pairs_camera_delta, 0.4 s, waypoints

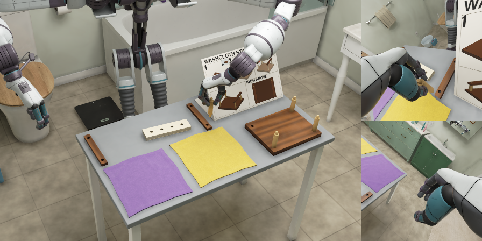R -530 -3 1704, -2 76 64, 66 49 -56, 40, tips 21 28 153, 34 88 155, 9 89 154. L 137 -85 2073, -3 77 64, 99 10 -7, 11, tips 21 -40 153, 34 -73 155, 9 -71 154. Base. Camera 2221, 2 -77 -64

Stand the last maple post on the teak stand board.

R: position x=+0 y=+0 z=+0 rotation rx=+0.0 ry=-0.1 rz=+0.3 thumb thumb_x=+0 thumb_y=+0 thumb_z=+0 index index_x=+0 index_y=+0 index_z=-1 middle middle_x=+0 middle_y=+0 middle_z=+0 | L: position x=+79 y=-8 z=-9 rotation rx=+0.5 ry=-9.9 rz=-8.6 grip=-11 thumb thumb_x=+1 thumb_y=-9 thumb_z=-2 index index_x=-1 index_y=+6 index_z=-2 middle middle_x=-1 middle_y=+3 middle_z=-2 | base forward=+0 left=+0 turn_left=+0.0
